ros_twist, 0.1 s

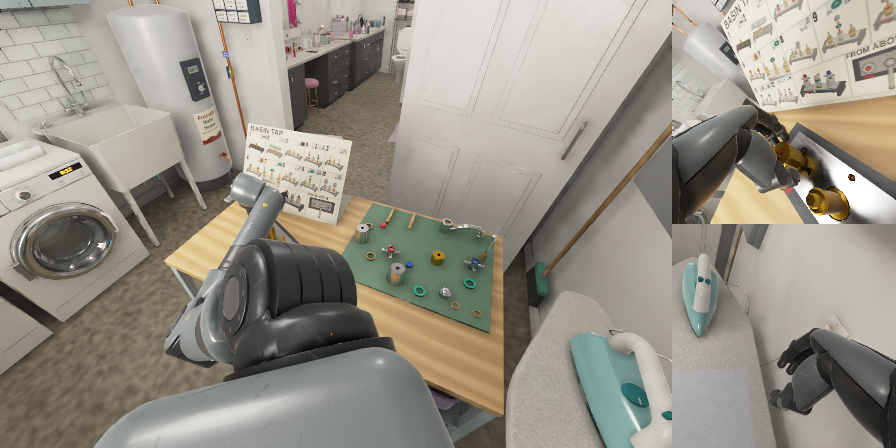R 527 -238 1109, 0 0 -100, 98 18 0, 34, tips 17 21 123, 26 72 125, 6 72 125, -15 72 121. L -19 777 966, -2 1 -100, 10 -100 -1, 44, tips 17 -17 124, 26 -77 125, 6 -78 124, -13 -41 64. Base. Head 77 43. Camera 69 81 1550, 17 72 -68, 97 -23 0

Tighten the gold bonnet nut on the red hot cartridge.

right_twist: {linear: {x: 0.000, y: 0.000, z: 0.000}, angular: {x: 0.00, y: 0.00, z: 0.00}}
right_gripper: {position: 0.035}
right_thumb: {thumb_x: 0.000, thumb_y: 0.000, thumb_z: 0.000}
right_index: {index_x: 0.000, index_y: 0.000, index_z: 0.000}
right_middle: {middle_x: 0.000, middle_y: 0.000, middle_z: 0.000}
right_ring: {ring_x: 0.000, ring_y: 0.000, ring_z: 0.000}
left_twist: {linear: {x: -0.002, y: 0.005, z: 0.002}, angular: {x: 0.01, y: -0.03, z: 2.14}}
left_gripper: {position: 0.043}
left_thumb: {thumb_x: 0.000, thumb_y: 0.000, thumb_z: 0.000}
left_index: {index_x: 0.000, index_y: 0.000, index_z: 0.000}
left_middle: {middle_x: 0.000, middle_y: 0.000, middle_z: 0.000}
left_ring: {ring_x: 0.000, ring_y: 0.000, ring_z: 0.000}
cmd_vel: {linear: {x: 0.000, y: 0.000}, angular: {z: 0.00}}
head: {pan: 0.00, tilt: 0.00}
